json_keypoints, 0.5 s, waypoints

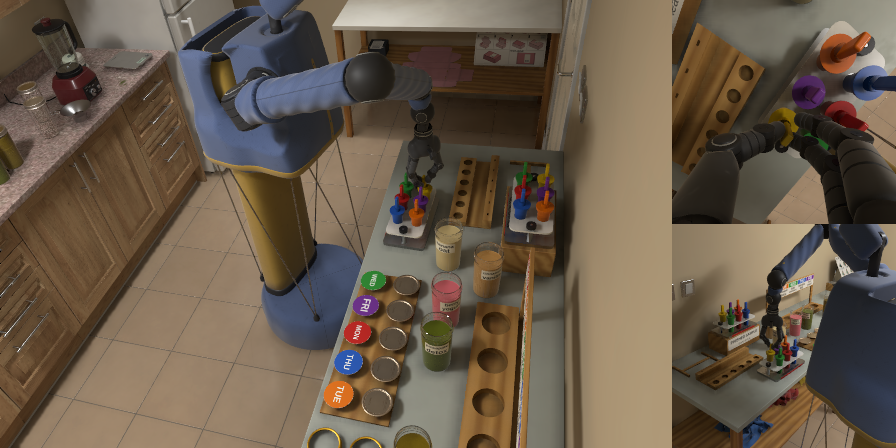R 556 29 157, 4 -1 -100, -72 -70 -2, 5, tips 0 -10 175, 15 22 178, -15 13 179. Base. Camera 1188 -1379 1397, -44 59 -68, 86 50 -11
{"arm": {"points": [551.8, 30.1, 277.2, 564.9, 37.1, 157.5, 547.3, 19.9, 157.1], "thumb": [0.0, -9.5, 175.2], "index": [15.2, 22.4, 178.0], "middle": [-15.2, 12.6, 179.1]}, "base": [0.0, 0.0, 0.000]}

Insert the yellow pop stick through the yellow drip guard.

{"arm": {"points": [551.8, 30.2, 277.4, 567.7, 39.7, 157.7, 544.9, 17.5, 157.2], "thumb": [0.0, -13.8, 175.5], "index": [15.2, 27.0, 178.0], "middle": [-15.2, 16.7, 179.8]}}
